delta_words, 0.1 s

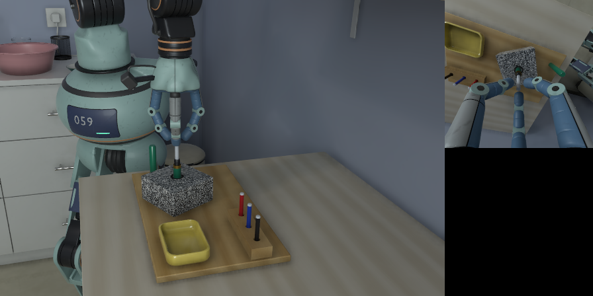R -80 297 785, 0 100 0, -7 0 100, 20, tips 0 -18 147, 16 9 146, -16 9 146. Base. Camera 446, 1 38 93, 100 -2 0

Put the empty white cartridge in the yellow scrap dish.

R down 13 tipaway 0 close 6t500505500i496498500m504498500 B500500500
